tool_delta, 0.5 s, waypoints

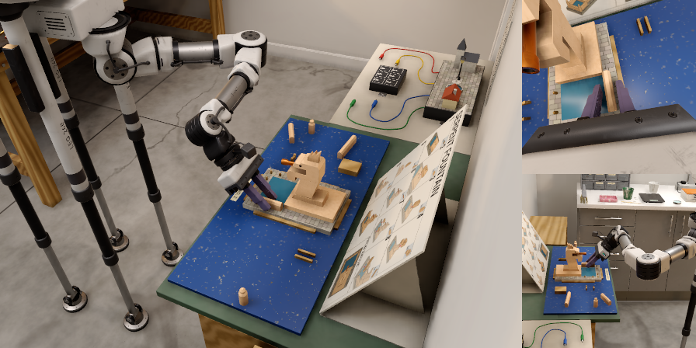R -20 766 787, 61 74 -30, -44 0 -90, 26. Base. Camera 807, -3 66 75, 100 5 0

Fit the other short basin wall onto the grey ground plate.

R511456448488499512505 B500500500
